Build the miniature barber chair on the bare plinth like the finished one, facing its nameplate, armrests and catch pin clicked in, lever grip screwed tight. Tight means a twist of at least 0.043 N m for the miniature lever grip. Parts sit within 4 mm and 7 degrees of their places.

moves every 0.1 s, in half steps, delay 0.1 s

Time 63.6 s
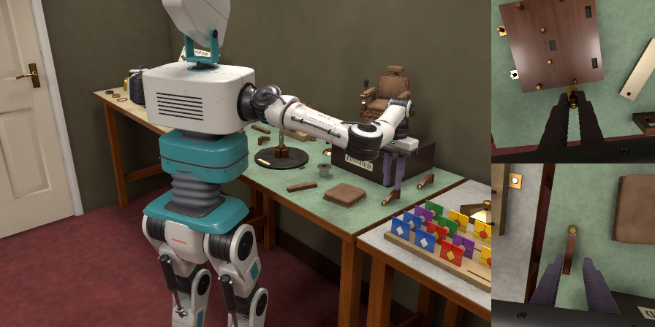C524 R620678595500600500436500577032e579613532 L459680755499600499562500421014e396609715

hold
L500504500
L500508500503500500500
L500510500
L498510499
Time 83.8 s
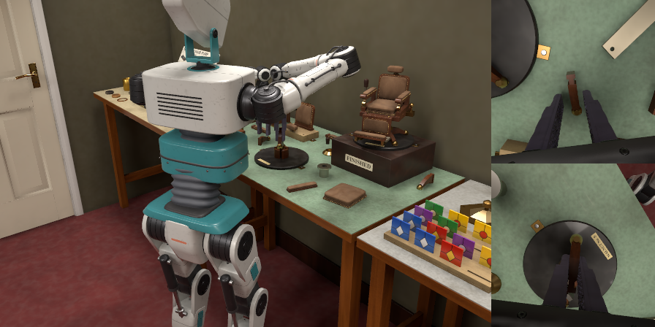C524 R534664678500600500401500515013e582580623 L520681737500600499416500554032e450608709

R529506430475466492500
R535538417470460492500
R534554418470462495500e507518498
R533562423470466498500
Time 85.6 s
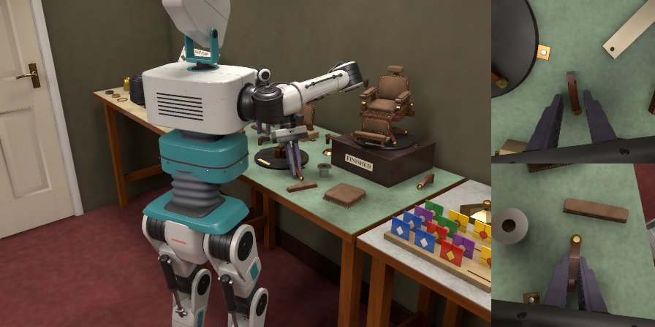C524 R547688645515592464407500463013e585592623 L520681737500600500416500554032e450609709

R500500500
hold
hold
hold
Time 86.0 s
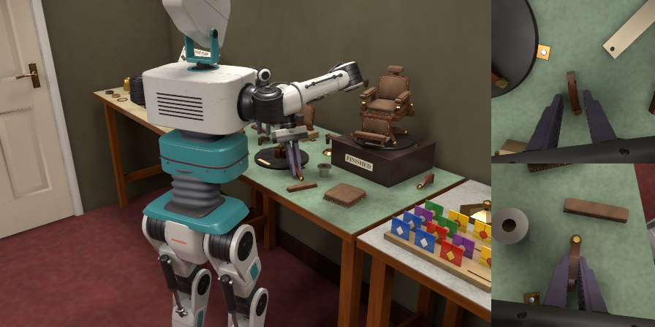C524 R547689645514592463407500463013e585592623 L520681737500600499416500554032e450609709

hold
hold
R499500502500500500515
hold
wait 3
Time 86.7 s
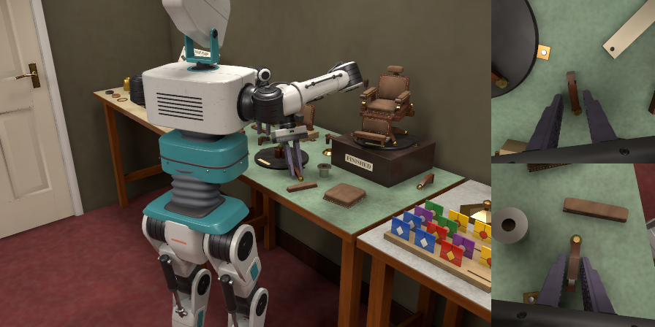C524 R547689645514592463407500463028e585592623 L520681737500600499416500554032e450609709

hold
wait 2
R500484500 L500492500
R500466500 L500486500
R501452498 L498484499
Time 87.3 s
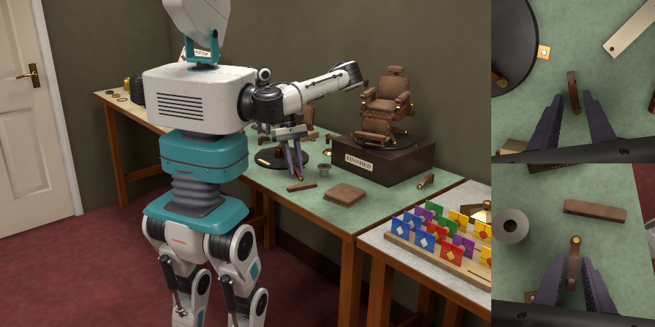C524 R547686645514592463407500463028e585591623 L520680737500600499416500554032e450608709

R500446500504500501504 L498490499501502498500
R500458503528500511500
R498476506548500521500 L500498500
R499498504548502521500
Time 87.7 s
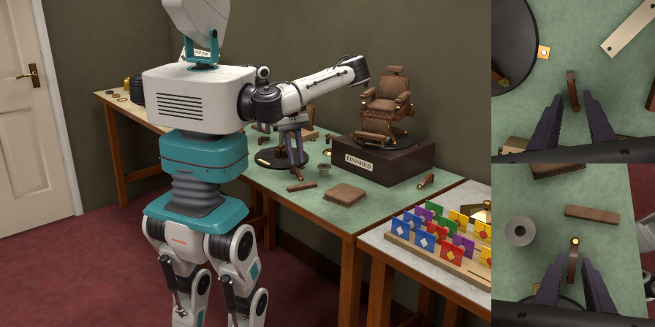C524 R547677646509597477407500463030e589586615 L519678737500600500416500555032e449607710

R498512506537500516500
R496510505519500509500 L500502500
hold
hold
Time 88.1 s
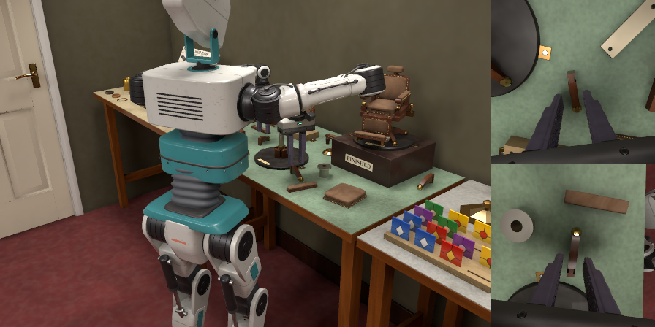C524 R546678647500600500407500463032e596589594 L520678737500600500416500555032e449607710

R501512498
R503526497500500500500
R501534498
R500536500e501510508
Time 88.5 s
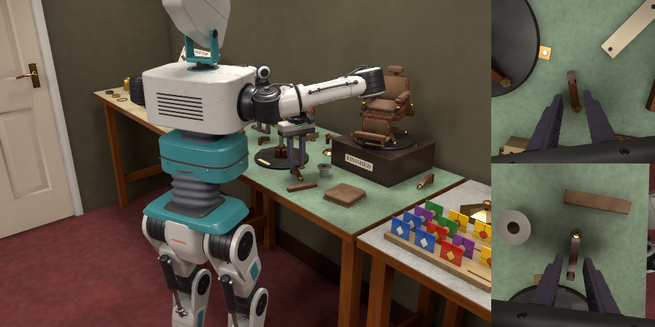C524 R547681646500600500407500464032e596590595 L520678737500600500416500555032e449607710

R500532500e499508510
R500524500e500510506
R500514500e502508501
R500506500e499500504
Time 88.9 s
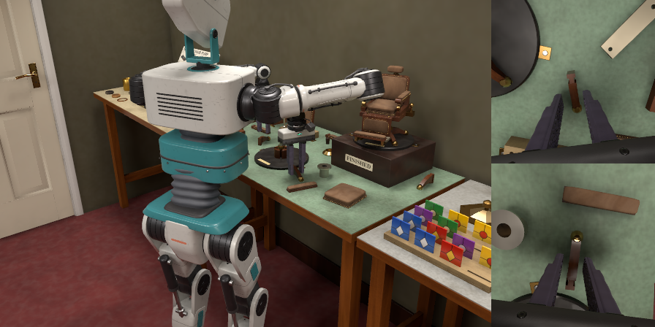C524 R547688646500600500407500464032e596593596 L520678737500600500416500555032e449607710

hold
hold
R500502500
R500500500500500500468
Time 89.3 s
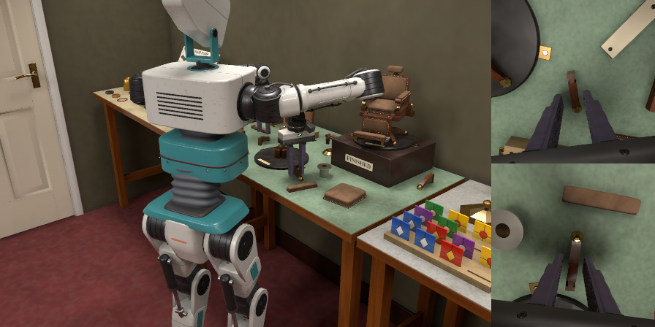C524 R547688646500600500407500464032e596592597 L520678737500600500416500555032e449607710

R500500500
hold
hold
hold
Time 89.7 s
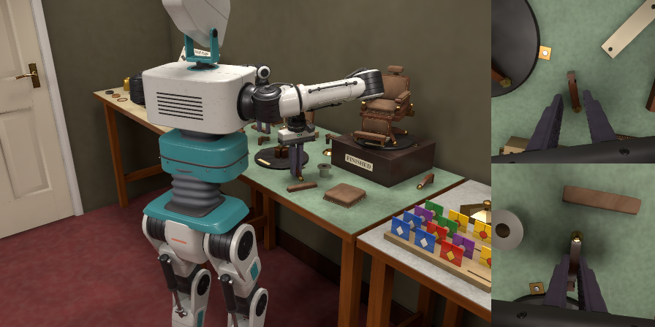C524 R547688647500600500407500464013e596593597 L520678737500600500416500555032e449607710

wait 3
R500486500
R497466503
R492440522500510500500
R484420542500520500500
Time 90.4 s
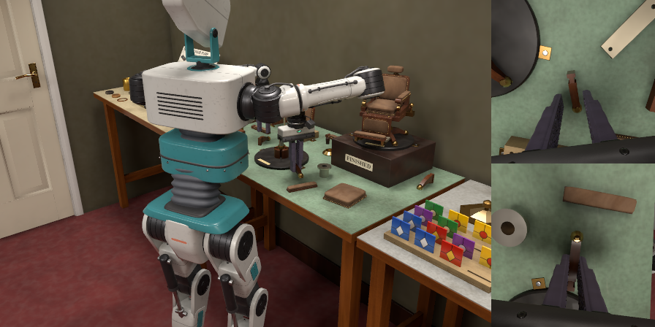C524 R546683647500600500407500465013e596591596 L520678737500600500416500555032e449607710

R477416560500528500500
R472424569500534500500e470452559
R468428573500536500500e465452562
R468432576500536500500
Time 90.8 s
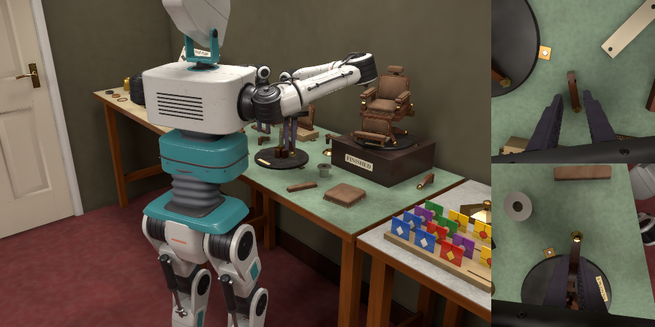C524 R541665661500600500401500487013e592582605 L520678737500600500416500555032e449607710

R467448580500538500500
R467474580500538500500
R479520551500524500500
R493560518
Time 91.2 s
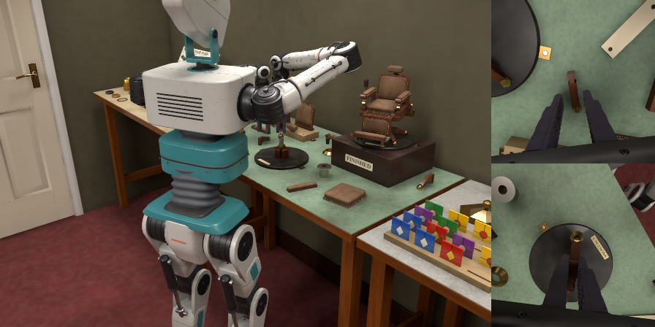C524 R534657677500600499401500514013e583576620 L520678737500600500416500555032e449607710

R503570500
R503560497503500500500
R500544500
R500532500
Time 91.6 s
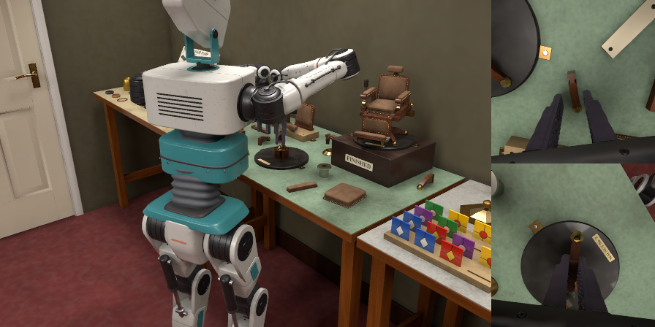C524 R534670678500600500401500516013e582582624 L520678737500600500416500555032e449607710

R500516500
hold
R498500499
hold
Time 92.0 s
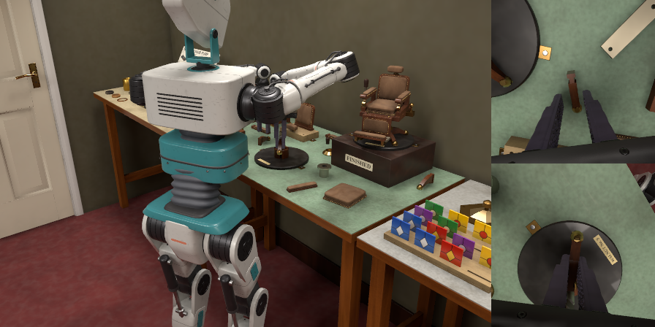C524 R534673678500600500401500515013e582584625 L520678737500600500416500555032e449607710

hold
R501504498
R501508498
R500512500
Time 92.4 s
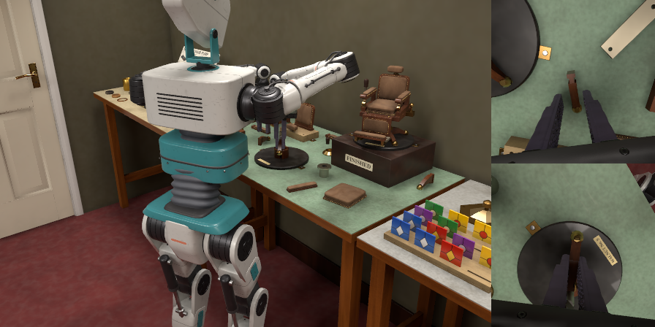C524 R534674678500600500401500515013e582584625 L520678737500600500416500555032e449607710

R500512500
R500510500
R500510500
R500510500
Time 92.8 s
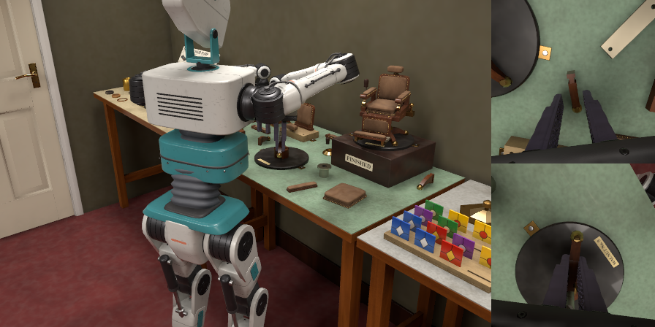C524 R534676678500600500401500515013e582586625 L520678737500600500416500555032e449607710

R498512499499500502500
R498512499
R500510500
R501510498e499498502
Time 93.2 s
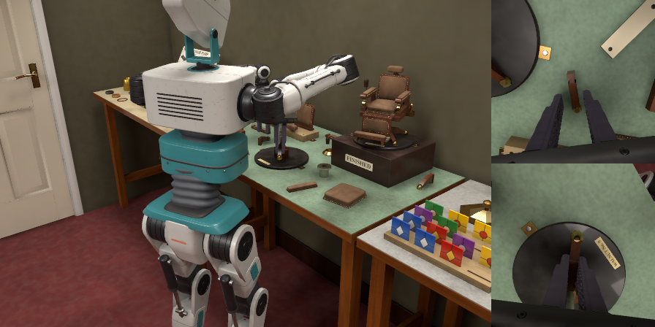C524 R534679678500600500401500515013e582587626 L520678737500600500416500555032e449607710

R500512500
R500512500500500500500
R500510500
R500510500
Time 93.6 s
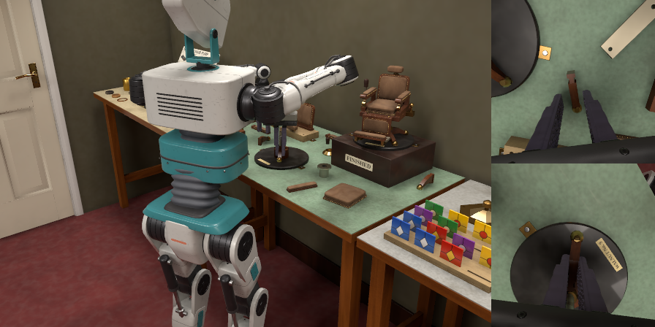C524 R534682678500600500401500515013e582587626 L520678737500600500416500555032e449607710

R500510500
R498510499
R498510499
R500512500
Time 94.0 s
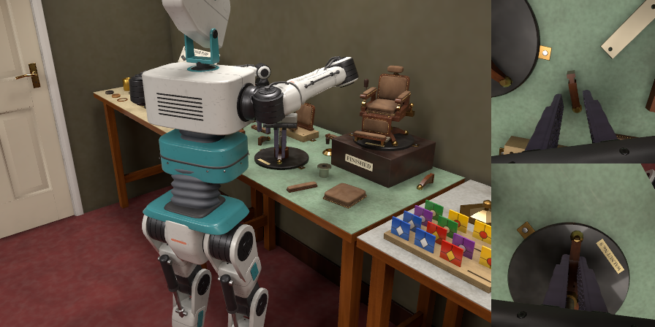C524 R534684678499600500401500516013e582589627 L520678737500600500416500555032e449607710

R501510498
R501506498
hold
hold
L499512502
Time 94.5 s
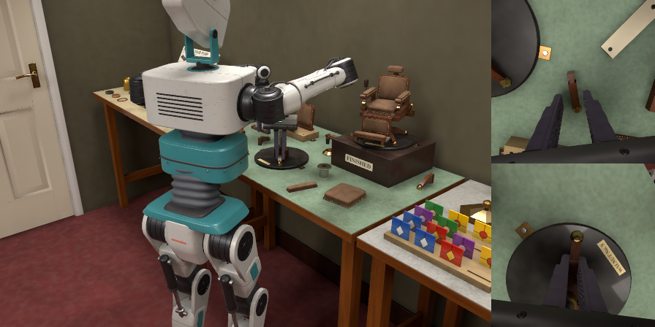C524 R534685678499600500401499516013e582590627 L520678737500600500416500555032e449607710

L497524500500498503500
L497534500
L500534500
L500530500
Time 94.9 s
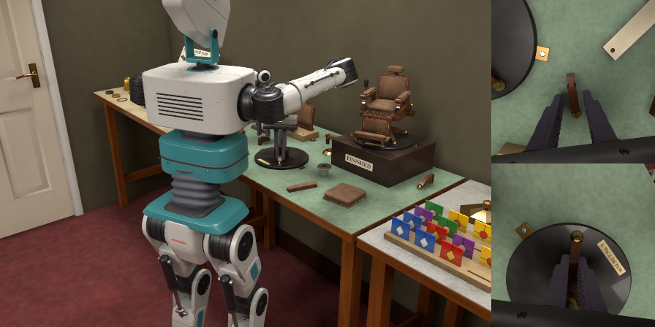C524 R534685678499600500401499516013e582590627 L519683737499600500416499554032e450610710

L500522500
L500514500
L500508500
hold
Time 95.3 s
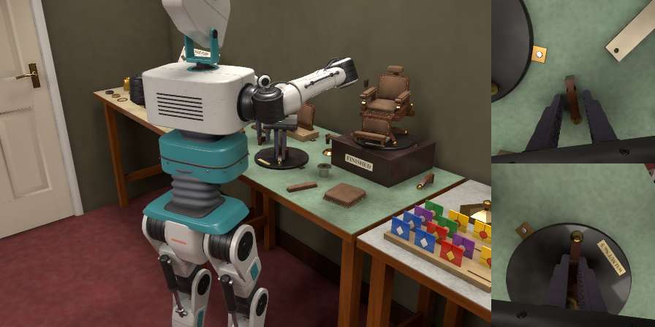C524 R534685678499600500401500516013e582590627 L519688737499600500416499554032e450612709

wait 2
R498504499500500500519 L502500501500500500468
hold
L500500500
hold
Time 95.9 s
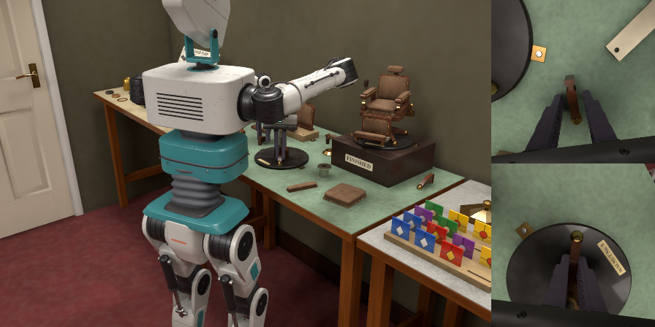C524 R534685678500600500401500516013e582590627 L519688737499600500416499554027e450612709

hold
hold
R502498501
hold
hold
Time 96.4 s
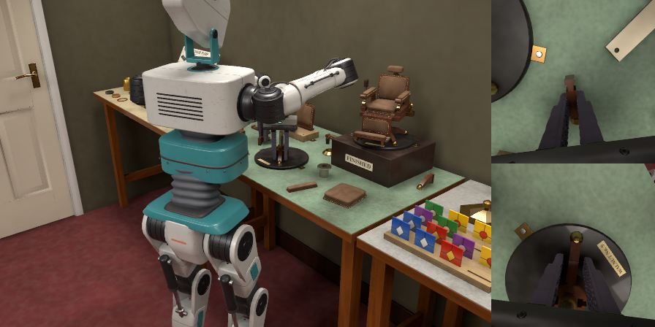C524 R534686678500600500401500515032e582590627 L519688737499600500416499554013e450612709

R500500500
hold
R500492500 L500492500
R500480500 L500478500
R500464500 L502458489500486500500
R500452500 L505436467500460500500
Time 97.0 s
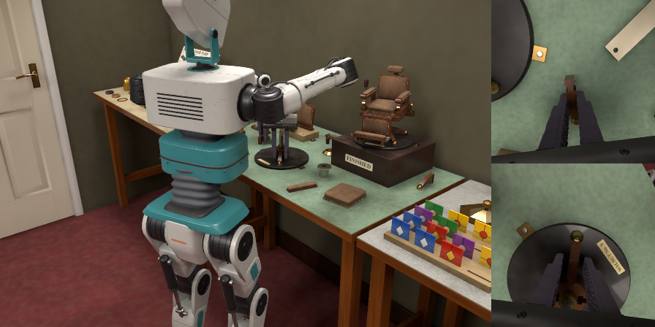C524 R534683678499600500401499515032e582589626 L519686737499600500416499554013e450611709

R512442486500504500500 L505430451500440500500e485462511
R533434459500508500500 L506442444500428500500
R551436438500510500500 L507456440498424499500
R563448425500512500500e541476401 L509460438498424499500
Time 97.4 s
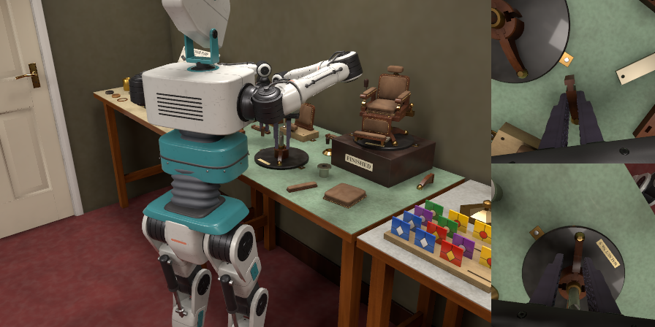C524 R537671674500600500402500518032e585583619 L520672728499600501401499516013e447605711

R568460422497514500500e538484393 L506460441499422502500
R571464421497514500500 L506460441499422502500
R573464423498514499500 L507462440497424500500
R576464425498514499500 L507462440498424499500
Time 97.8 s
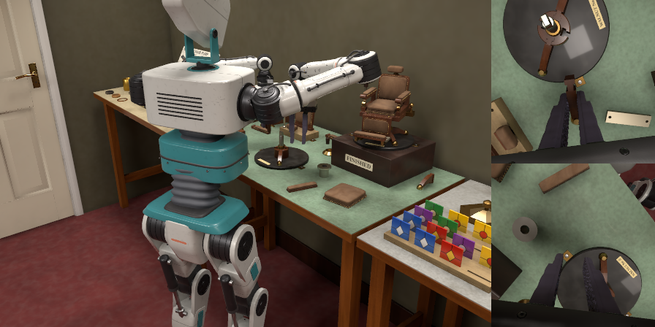C524 R551661657499600501404499528032e593580595 L522663715500600501409500459013e447602712

R579464428497514500500 L507460440500422500500
R582462431497516500500 L506462441499422502500e518476492
R586462437498516499500 L507476443499424502500e512480492
R590462443498516499500 L506498441500424500500
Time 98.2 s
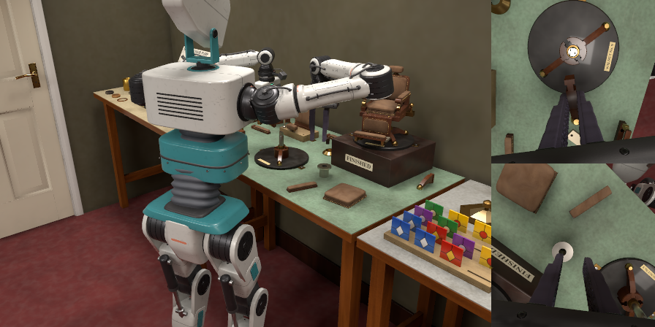C524 R568652641499600501408499539032e595585570 L523655701500600501446500416013e449598710

R593462448497516497500 L505526454498440499500
R598460455497516497500 L503556479497472500500
R601464463498516499500 L500572497
R604470469498516499500 L500566503
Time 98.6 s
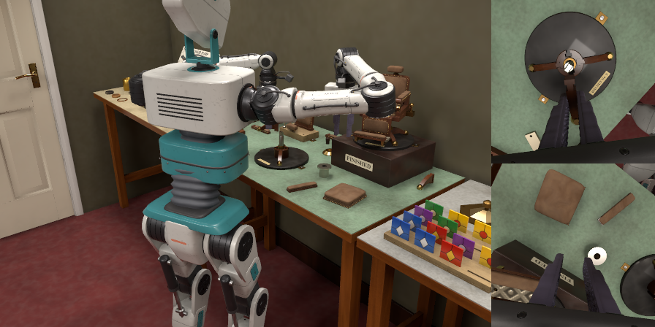C524 R588644629499600501413499549032e593593556 L524660692500600500484500401013e451601709

R610478474498516499500 L502552501
R613488479498516499500e500488506 L500538500
R614498488497516497500 L500522500
R614502494498516496500 L500510500
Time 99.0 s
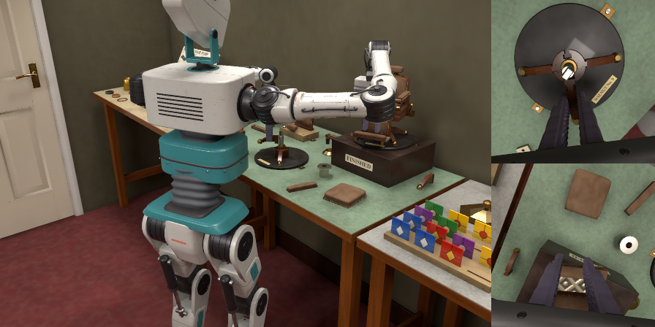C524 R611639623498600501420498559032e592594554 L524672692500600500484500401013e451607709

R616512498498516496500
R616520503500516497500 L500502500500498500500
R610534505498514499500
R600552507500512497500
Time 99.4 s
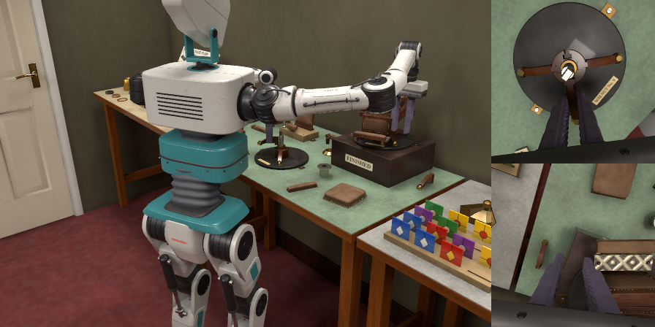C524 R635641622498600500427499569032e594590562 L524673692500600500485500401013e451607709

R586572508498510496500
R570588508498508496500
R554600508500508497500
R541608504
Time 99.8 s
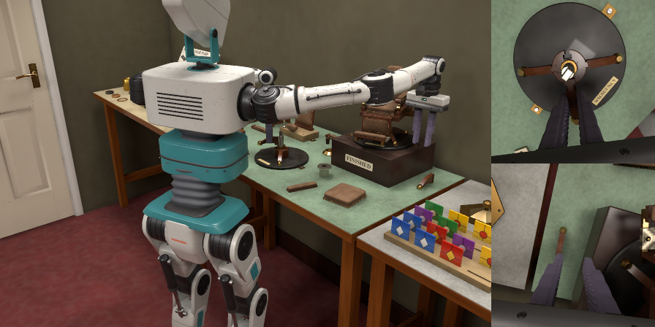C524 R653655623498600500433499574032e597590575 L524673692500600500485500401013e451608709

R531598504500504497500e500530537
R521578503
R513548503
R507522501500500497500
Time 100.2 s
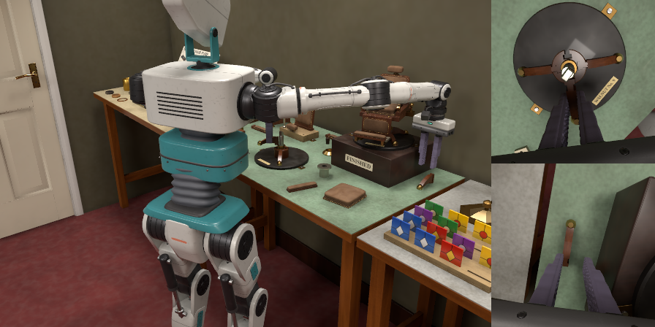C524 R659675624498600500435499576032e598597584 L524673692500600500485500401013e451607709

hold
hold
hold
L496506502
